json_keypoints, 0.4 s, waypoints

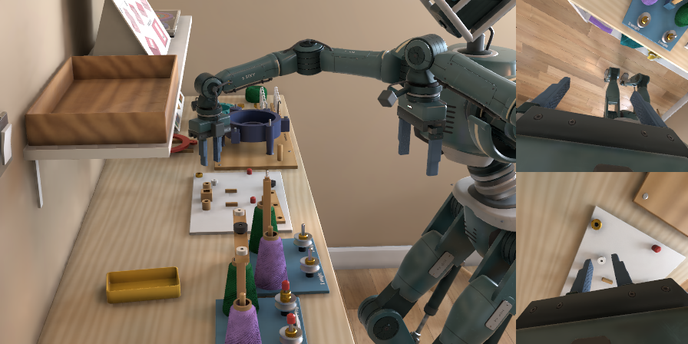R 567 -408 78, 0 0 -100, -90 -45 0, 35. L 307 286 301, 0 0 -100, 0 -100 0, 110. Base. Camera 993 1568 830, -25 -90 -36, -96 27 0
{"right": {"points": [567.0, -408.3, 198.2, 591.0, -396.3, 78.1, 542.1, -420.6, 78.3]}, "left": {"points": [306.6, 286.1, 420.6, 306.6, 221.1, 300.6, 306.6, 351.1, 300.6]}, "base": [0.0, 0.0, 0.000]}

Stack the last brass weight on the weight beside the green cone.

{"right": {"points": [588.6, -458.7, 175.2, 614.1, -449.1, 55.2, 563.2, -468.9, 55.3]}, "left": {"points": [306.8, 286.1, 420.9, 306.7, 221.1, 300.9, 306.8, 351.1, 300.8]}}
